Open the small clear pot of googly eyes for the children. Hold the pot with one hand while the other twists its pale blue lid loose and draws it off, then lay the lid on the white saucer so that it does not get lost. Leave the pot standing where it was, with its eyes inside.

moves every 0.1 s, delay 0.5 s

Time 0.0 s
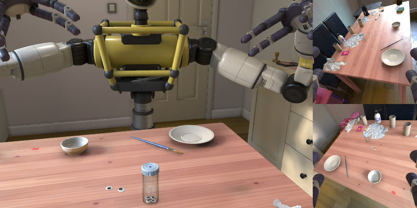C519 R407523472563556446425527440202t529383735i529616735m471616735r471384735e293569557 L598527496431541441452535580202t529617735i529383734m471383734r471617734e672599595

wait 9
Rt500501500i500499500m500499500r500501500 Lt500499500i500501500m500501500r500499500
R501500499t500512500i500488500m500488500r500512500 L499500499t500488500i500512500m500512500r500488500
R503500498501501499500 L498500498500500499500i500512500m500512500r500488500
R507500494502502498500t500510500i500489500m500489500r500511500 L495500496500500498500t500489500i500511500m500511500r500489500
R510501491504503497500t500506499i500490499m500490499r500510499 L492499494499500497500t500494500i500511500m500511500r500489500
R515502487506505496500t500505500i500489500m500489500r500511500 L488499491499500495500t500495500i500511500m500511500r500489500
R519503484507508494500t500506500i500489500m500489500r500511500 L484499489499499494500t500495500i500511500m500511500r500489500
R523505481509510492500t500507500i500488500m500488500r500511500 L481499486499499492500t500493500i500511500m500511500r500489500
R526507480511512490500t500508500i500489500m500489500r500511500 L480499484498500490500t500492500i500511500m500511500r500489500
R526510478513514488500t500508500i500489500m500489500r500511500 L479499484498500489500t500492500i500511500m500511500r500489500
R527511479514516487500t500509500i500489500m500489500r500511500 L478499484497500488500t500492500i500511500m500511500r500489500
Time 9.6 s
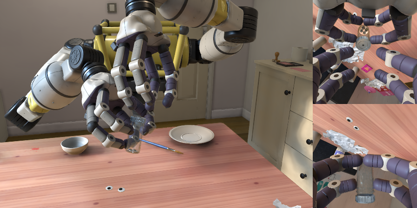C519 R481587420549552430562536570000t529484711i529509711m471530711r471470711e357610529 L492561425511587451557535574049t529538735i529463734m471463734r471537735e577520531

Rt500504499
Rt500500498i500496498m500498499r500503499
Rm500497499
Rt500500498i500495498m500496499r500504499
Ri500496498r500503499
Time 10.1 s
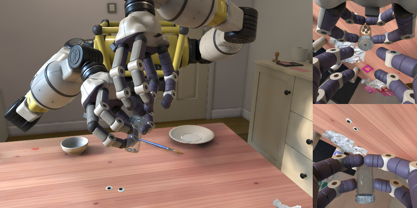C519 R481588421549553431561535571000t529487711i529510711m471530711r471470711e356610529 L492561425510586451557535574049t529538735i529463734m471463734r471537735e577520531

hold
hold
Rt500501499
Ri500497498
hold
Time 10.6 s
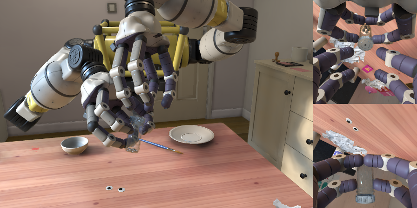C519 R481588421549553431561535571000t529487711i529509711m471529710r471471711e356610529 L492561425510586451557535574049t529538735i529463734m471463734r471537735e577520531

hold
Ri500498499
hold
hold
Rt500501499
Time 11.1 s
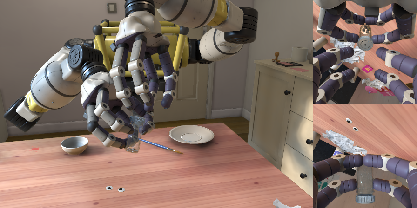C519 R481588421549553431561535571000t529487711i529509711m471529710r471471711e356610529 L492561425510586451557535574049t529538735i529463734m471463734r471537735e577520531

hold
hold
hold
hold
hold
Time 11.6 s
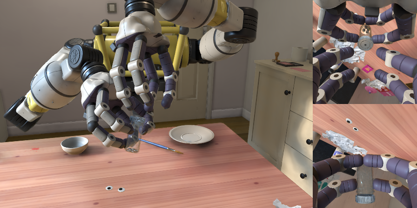C519 R481588421549553431561535571000t529486711i529509710m471529710r471471711e356610529 L492561425510586451557535574049t529538735i529463734m471463734r471537735e577520531

hold
hold
Rt500501499
Ri500499499
hold
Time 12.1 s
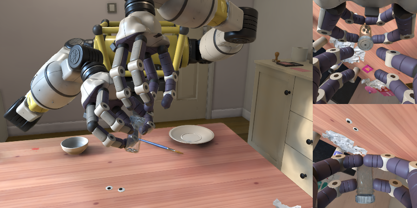C519 R481588421549553431561535571000t529486710i529509710m471529710r471471711e356610529 L492561425510586451557535574049t529538735i529463734m471463734r471537735e577520531

hold
hold
Ri500498499
hold
hold
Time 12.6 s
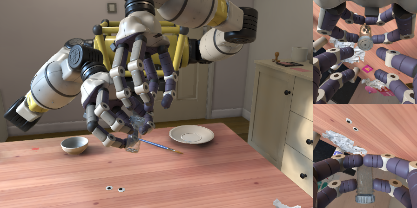C519 R481588421549553431561535571000t529486710i529509710m471529710r471471711e356610529 L492561425510586451557535574049t529538735i529463734m471463734r471537735e577520531

hold
hold
hold
hold
hold
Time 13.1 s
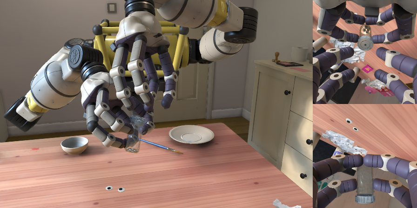C519 R481588421549553431561535571000t529486710i529509710m471529710r471471711e356610529 L492561425510586451557535574049t529538735i529463734m471463734r471537735e577520531

hold
hold
hold
hold
hold
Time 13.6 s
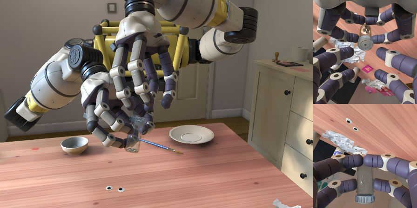C519 R481588421549553431561535571000t529486710i529509710m471529710r471471711e356610529 L492561425510586451557535574049t529538735i529463734m471463734r471537735e577520531

hold
hold
hold
hold
hold
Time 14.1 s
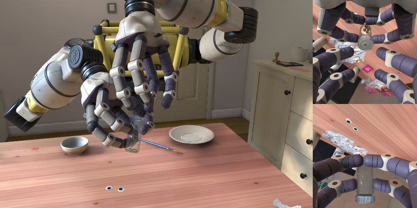C519 R481588421549553431561535571000t529486710i529509710m471529710r471471711e356610529 L492561425510586451557535574049t529538735i529463734m471463734r471537735e577520531

hold
hold
hold
hold
hold
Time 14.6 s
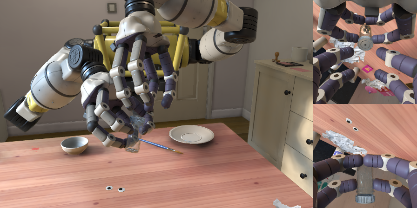C519 R481588421549553431561535571000t529486710i529509710m471529710r471471711e356610529 L492561425510586451557535574049t529538735i529463734m471463734r471537735e577520531

hold
hold
hold
hold
hold
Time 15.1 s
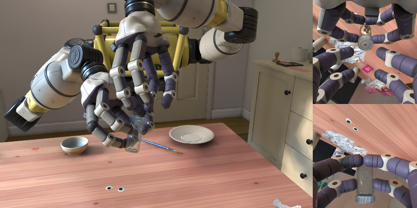C519 R481588421549553431561535571000t529486710i529509710m471529710r471471711e356610529 L492561425510586451557535574049t529538735i529463734m471463734r471537735e577520531

hold
hold
hold
hold
Rt500502500
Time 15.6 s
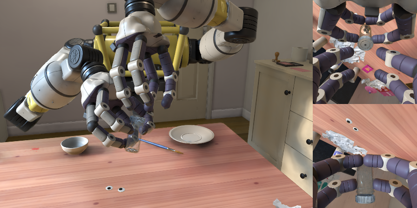C519 R481588421549553431561535571000t529486710i529509710m471529710r471471711e356610529 L492561425510586451557535574049t529538735i529463734m471463734r471537735e577520531

hold
hold
Rt500501499
hold
hold
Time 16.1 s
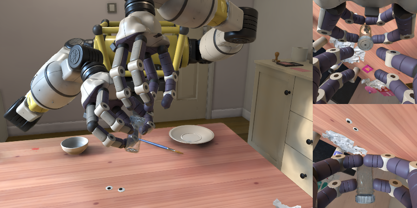C519 R481588421549553431561535571000t529486710i529509710m471529710r471471711e356610529 L492561425510586451557535574049t529538735i529463734m471463734r471537735e577520531

hold
hold
hold
hold
hold
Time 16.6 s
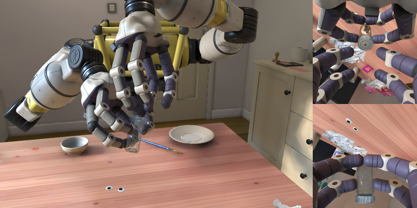C519 R481588421549553431561535571000t529486710i529509710m471529710r471471711e356610529 L492561425510586451557535574049t529538735i529463734m471463734r471537735e577520531

hold
hold
hold
hold
L499505499
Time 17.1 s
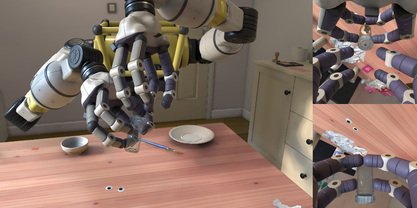C519 R481588421549553431561535571000t529486710i529509710m471529710r471471711e356610529 L492561425510586451557535574049t529538735i529463734m471463734r471537735e577520531

L498509497
L498513496
L498513496
R500500500 L498512497
L498510497
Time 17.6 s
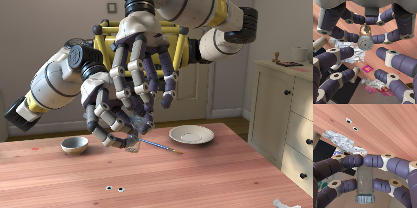C519 R481588421549553431561535571000t529486710i529509710m471529710r471471711e356610529 L492561425510586451557535574049t529538735i529463734m471463734r471537735e577520531

L498507498
L499503499t500494500i500506500m500506500r500494500
Lt500488500i500512500m500512500r500488500
Lt500488500m500512500r500488500
Lt500500499i500500499m500500499r500499500
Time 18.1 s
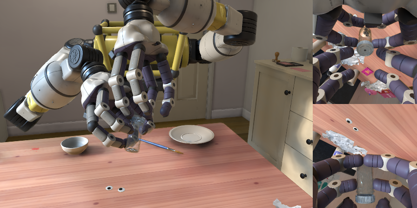C519 R481588421549553431561535571000t529486710i529509710m471529710r471471711e356610529 L491567423510587451557535574049t529538735i529463734m471463734r471537735e576523530

Lt500494496i500512495m500507496r500492496
Lt500485493i500524490m500518492r500482491
L500501500500499500500t500478492i500531488m500527489r500473488
L501501501502491503500
L501501503504481506500t500477492i500532488m500512495r500488495
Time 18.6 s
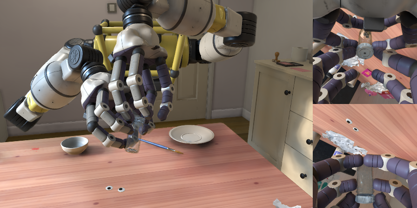C519 R481588420549553431561535571000t529486710i529509710m471529710r471471711e356610529 L490569422510586451557535574037t529531735i529468736m471472735r471527735e576524529

L501501504506470510500i500533488m500511496r500489496
L502501505507462512500
L501502506508456514500
L499502507509452515500
L498502507510452514500
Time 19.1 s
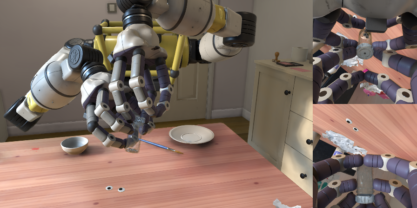C519 R481588421549553431561535571000t529486710i529509710m471529710r471471711e356610529 L491569423511587452553536577034t529530734i529470734m471489727r471510727e575524529

L496501507509452514500
L495501506508452514500
L495500506508452514500
L494500504508455514500
L494500502508459513500
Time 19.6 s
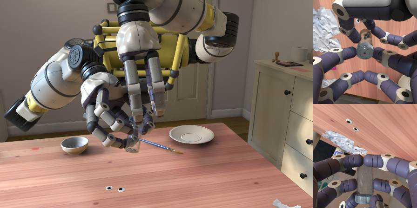C519 R481588420549553431561535571000t529486710i529509710m471529710r471471711e356610529 L491570427514596477478526594034t530529734i529470734m471489728r471510727e556524529

L494499501508460513500
L494499500507462513500
L495499499507463513500
L495498499507463513500e549524492
L495498498507464514500
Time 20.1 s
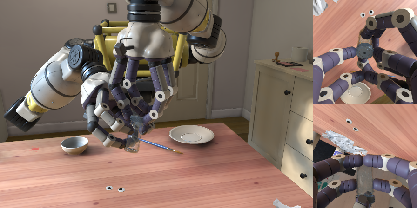C519 R481588421549553431561535571000t529486710i529509710m471529710r471471711e356610529 L488571431495600501409496542034t530529734i529469734m471489728r471510727e542525530

L496498497507464514500
L497497497508463515500
L496498497508463515500
Rt500501499 L498498495507463515500
L498498495507464514500
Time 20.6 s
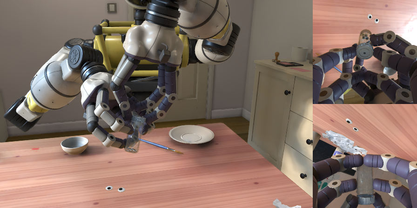C519 R481588421549553431561535571000t529486710i529509710m471529711r471471711e356610529 L483570431471596501409473468034t530529734i529469734m471489728r471510727e560532527

L499498495507465514500
L500498495507465514500
L501498495507465513500e524515505
L502498495506465513500e519514504
L501499495506465513500e509520501
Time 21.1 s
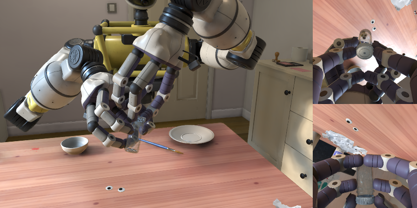C519 R481588420549553431561535571000t529486710i529509710m471529711r471471711e356610529 L480568428454587485462465414034t530529734i529469734m471489728r471510727e585544526

L503499495507465512500e493533497
L503501495508464512500e484534495
L504501495507463512500e486518496
L504498497507463512500
L505499498507462512500
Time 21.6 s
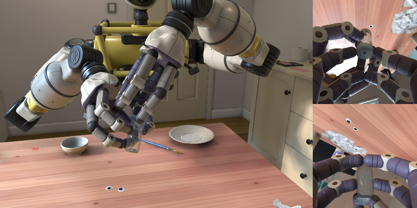C519 R481588420549553431561535571000t529486710i529509710m471529711r471471711e356610529 L480567425452579462534476409034t530529734i529469734m471489728r471510727e599552528

L505502498508460512500
L504501499507464510500
L504500500506470508500
L503499501504482504500
L501497501502493501500
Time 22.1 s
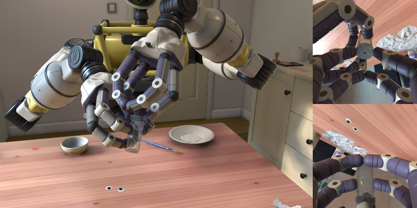C519 R481588421549553431561536571000t529486710i529509710m471529711r471471711e356610529 L483566421466575443587502451034t530529734i529469734m471489728r471510727e594563527

L501493502
L502490503
L503489504
L503489504
L502491503
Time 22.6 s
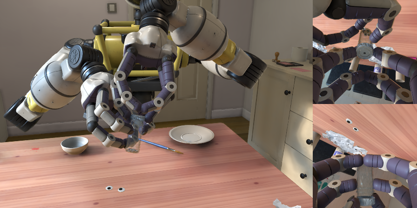C519 R481588420549553431561535571000t529486710i529509710m471529711r471471711e356610529 L487566421487578439597523509034t530529734i529469734m471489728r471510727e584561525

L501493502
L500497501
hold
hold
hold
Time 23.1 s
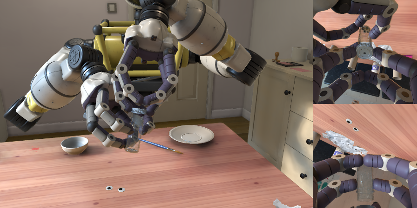C519 R481588420549553431561535571000t529486710i529509710m471529711r471471711e356610529 L488561422488578439597522510034t530529734i529469734m471489728r471510727e584558525

R501500498 L504497505
R502500496500500499500 L510495513
R504500490502501498500 L521493526500501499500
R507500484504502497500 L530494538501504498500t500479492i500534486
R511500478506503496500 L537500545503510495500
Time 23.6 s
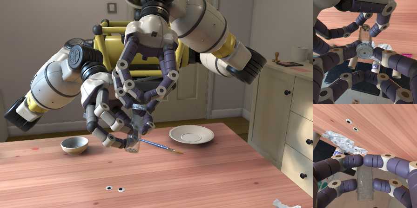C519 R481588420549553431561535571000t529486710i529509710m471529711r471471711e356610529 L488559423488578439597522510034t530529734i529469734m471489728r471510727e584557525

R513501473508505494500 L538507548505516492500
R514503470509506493500 L537516547507522490500
R514506470510507492500 L534522545509525488500
R514511470510507492500 L533530544510528488500e545499520
R512515473508507494500 L529537540511528489500e550484525
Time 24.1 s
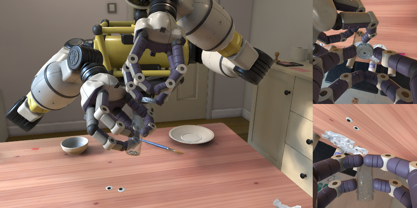C519 R482588416550554432563532571000t529486710i529509710m471529711r471471711e360609528 L496557433488578438598521507034t530529734i529469734m471489728r471510727e594558527

R509521479506506495500 L526544535511526491500e544494524
R506524485504505496500 L522550530511524493500
R503523491 L514551520510520495500
R502518496 L507543511508514497500
R501510500 L502529506505508498500
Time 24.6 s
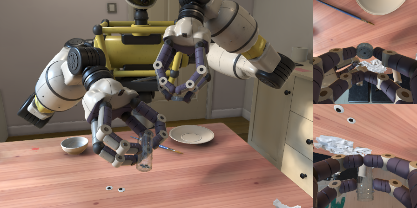C519 R490591401551560439572509569000t529486710i529509710m471529711r471471711e375603523 L514566459481585451595503469034t530529734i529470734m471489728r471510727e620563536

R500506500 L501517502503503498500
L500506500
hold
hold
R500501500 L500500500500500500500
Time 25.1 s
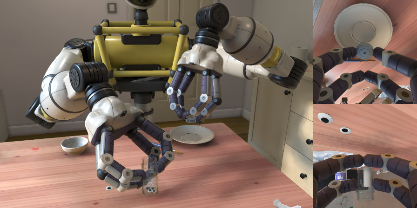C519 R493602394551561440576500565000t529486710i529509710m471529711r471471711e381605524 L524591473476593472576499435034t530529734i529470734m471489728r471510727e635569545

hold
hold
hold
R500501500 L500504501
R500503500 L499508502
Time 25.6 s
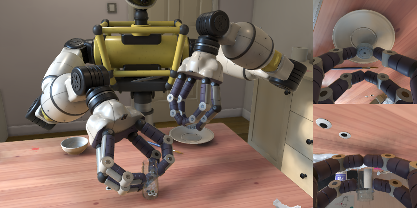C519 R493604394551561439576500564000t529486710i529509710m471529711r471471711e381606524 L524595474477594475574500432034t530529734i529470734m471489728r471510727e635571545

R500506500 L499512502
R500507500 L499515501
R500506500 L499515501
R500505500 L499512500
R500503500 L500508500
R500502500 L500505500
hold
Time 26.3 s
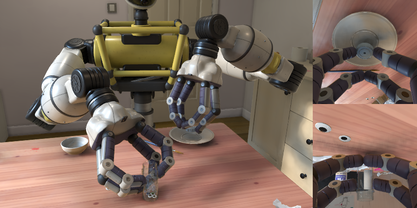C519 R493605394551561439576500564000t529486710i529509710m471529711r471471711e381607524 L524599475477594475574500433034t530529734i529470734m471489728r471510727e636572546

hold
Lt500484495i500526491m500509497r500492497
Rt500495500i500505500m500500499r500500499 Lt500495499i500509498m500503499r500497499
Rt500485501i500518501m500504500r500496500 Lt500501500i500499500m500499500r500501500
Rt500482500i500525500m500507500r500493500 Lt500503500i500497500m500497500r500503500
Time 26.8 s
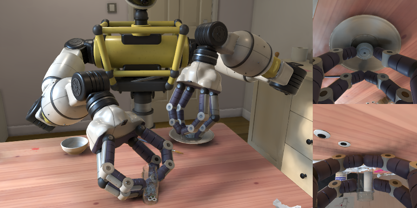C519 R493607394551561439576500565000t529486710i529509710m471529711r471471711e381608525 L523604475477594475574500432034t530529734i529470734m471489728r471510727e636575547

Rt500482500i500523500 Lt500504499i500495500m500495500r500505500
Rt500488501i500516500 Lt500506499i500494500m500485503r500516503
Rt500495500i500510500 Lt500506500i500494500m500483505r500518505
Rt500499501 Lt500501501i500494501m500484505r500517505
Rt500502500 Lt500498501i500495501m500490504r500510504
R499499501 L500499500t500501500i500501500m500496501
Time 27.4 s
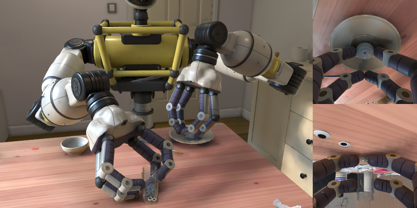C519 R493607394551561439576500564024t529474711i529523711m471532711r471468711e381608525 L523604475477594475574500432038t530532734i529468734m471487728r471511728e636575547

R498497503i500500501 L500497500t500497499i500508499m500504499r500496500
R494493507i500497501 L500491500t500494498i500513497m500509497r500491497
R491489510 L501484501t500506501i500494501m500490501r500510501
R487483514501500500500i500496500 L501478501t500516501i500481501m500479502r500521501
R485479517t500498504i500504510m500506510r500494510 L501474501t500517501
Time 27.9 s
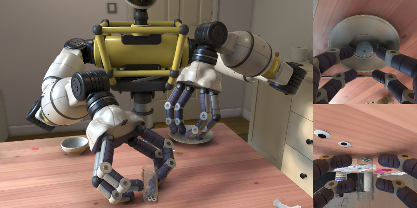C519 R493607394551561439576500565051t529463711i529540710m471536711r471464711e381608525 L523604475477594475574500432049t530536734i529462734m471468734r471532733e636575547

R483474519t500492517i500513524m500515524r500485524 L501469502
R482471520t500486523m500513522 L502466503i500496500e498478497
R484471520 L503467503e502467500
R484471519t500493508i500501503 L504469504e505466503
R486473516t500495503 L504470504
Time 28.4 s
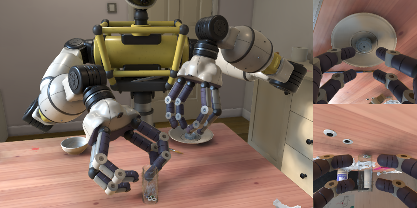C519 R489603398551561439577500564047t529465711i529537711m471536711r471464711e376608525 L524598475477594475574500432054t530541734i529461734m471462734r471538734e636572546

R489476513t500498500 L504475504
R493485508t500500499 L503485502
R496491505 L502491501
R499495502
R499499500
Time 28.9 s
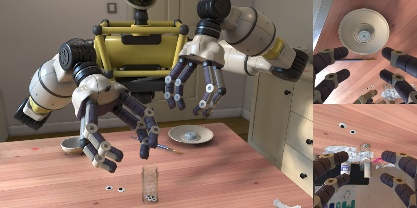C519 R480588409551561439577500564074t529451735i529550735m471550734r471449735e368606525 L525581477477594475574500433075t530550734i529450734m471450735r471550734e636558546

hold
hold
hold
hold
hold
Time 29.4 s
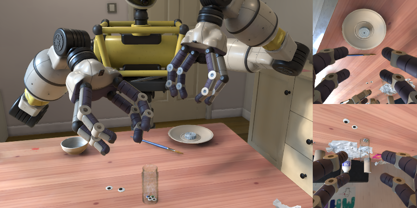C519 R476580413551561439577500564076t529449735i529551735m471550735r471449735e365603525 L526572478477594475574500432075t530550734i529450734m471450735r471550734e636554546

hold
hold
hold
hold
hold
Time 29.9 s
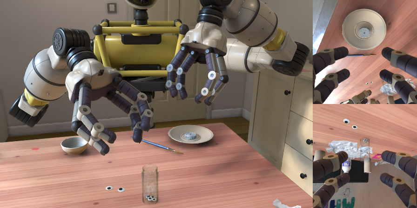C519 R476580413551562440576500564076t529449735i529550735m471550735r471449735e365602525 L526573478477594475574500432075t530550734i529450734m471450735r471550734e636554546

hold
hold
hold
